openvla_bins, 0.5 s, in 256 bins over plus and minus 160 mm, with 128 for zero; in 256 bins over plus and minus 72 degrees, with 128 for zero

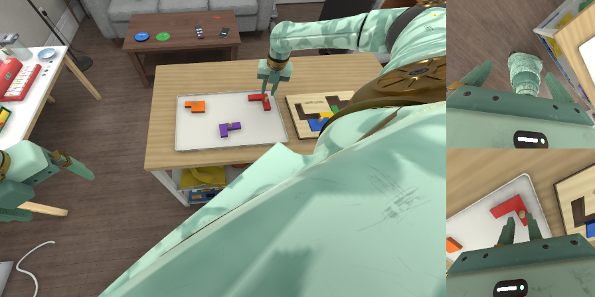R 176 -225 710, 0 47 88, 99 13 -7, 26. L -324 88 352, 0 47 88, 75 -58 31, 110. Head -41 62. Camera 589, 0 -47 -88

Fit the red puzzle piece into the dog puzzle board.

129 134 137 128 128 128 59 128 128 128 128 128 128 255 128 128
